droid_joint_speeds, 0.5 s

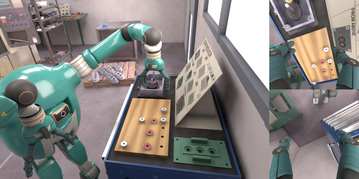R joints 109 68 -55 122 114 -103 -6, 367 -150 1072, 0 0 -100, 0 100 0, 126, tips 0 -75 146, 12 74 147, -12 74 147. L joints 130 91 -93 103 -70 100 42, 446 360 1090, -1 9 -100, 100 7 -1, 107, tips 0 63 146, 12 -61 147, -12 -61 147. Torso joints 436. Base. Camera 842 -281 1534, -54 66 -52, 80 59 -8

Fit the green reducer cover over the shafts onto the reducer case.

[0.01, 0.00, 0.01, 0.00, 0.01, -0.01, 0.00, 0.00, 0.000, 0.000, 0.000, 0.000, 0.000, 0.000, 0.000, 0.000, 0.000, -0.03, -0.68, 0.02, -0.33, -0.15, -0.12, -0.52, 0.14, 0.000, 0.000, 0.000, 0.000, 0.000, 0.000, 0.000, 0.000, 0.000, -0.002, 0.000, 0.000, 0.000]
